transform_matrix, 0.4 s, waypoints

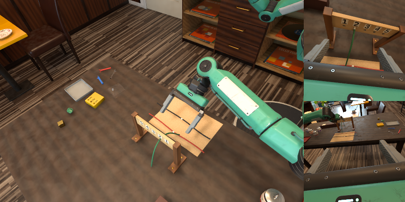R 593 -35 1090, -7 98 -18, 100 7 0, 110. L 366 669 927, 17 75 -64, 99 -12 11, 110. Camera 127 997 1511, 47 -45 -76, -78 -62 -11
right matrix: -0.015 0.998 -0.068 0.593 0.181 0.070 0.981 -0.035 0.983 0.003 -0.182 1.090; gripper: 0.110
left matrix: -0.005 0.986 0.167 0.366 0.654 -0.123 0.746 0.669 0.756 0.114 -0.644 0.927; gripper: 0.110

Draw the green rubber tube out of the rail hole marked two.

right matrix: -0.017 0.998 -0.068 0.593 0.181 0.070 0.981 -0.035 0.983 0.004 -0.182 1.091
left matrix: 0.002 0.985 0.172 0.367 0.619 -0.137 0.774 0.694 0.786 0.105 -0.610 0.907; gripper: 0.030
